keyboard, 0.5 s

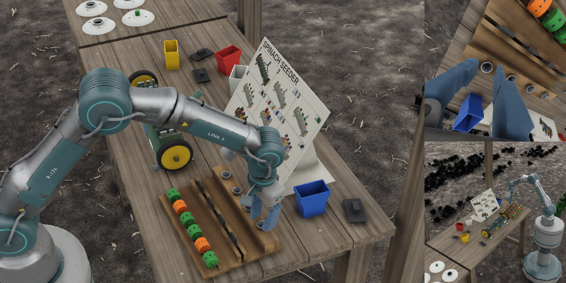R 62 1114 1023, -8 99 10, -63 -12 76, 34. Base. Camera 1196, -3 64 76, 100 5 0

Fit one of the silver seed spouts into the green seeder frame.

> d2 f21 s2
